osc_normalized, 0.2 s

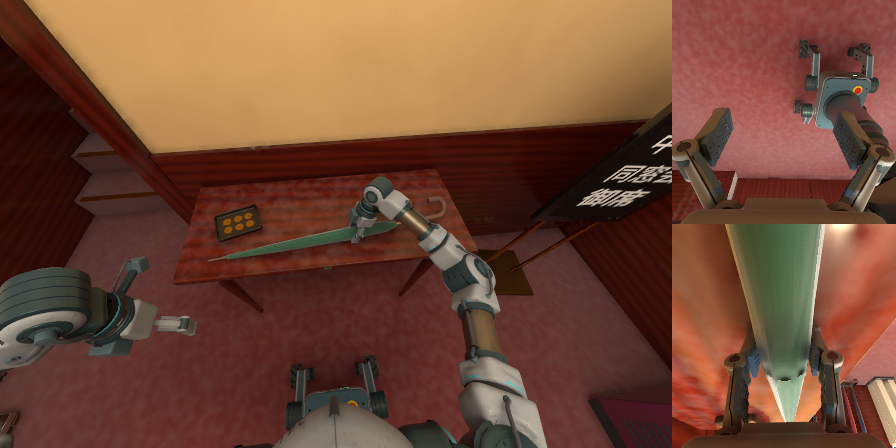R 626 -110 758, -2 26 -97, -99 -11 -1, 42. L 318 324 957, 0 0 -100, 0 -100 0, 96. Base. Head -6 56. Camera 217 -4 1447, 55 -6 -83, -10 -100 0

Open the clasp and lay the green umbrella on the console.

[0.000, 0.002, -0.006, -0.001, 0.011, 0.001, -0.17, 0.000, 0.000, 0.000, 0.000, 0.000, 0.000, -1.00, 0.000, 0.000, 0.000, 0.000, 0.000]
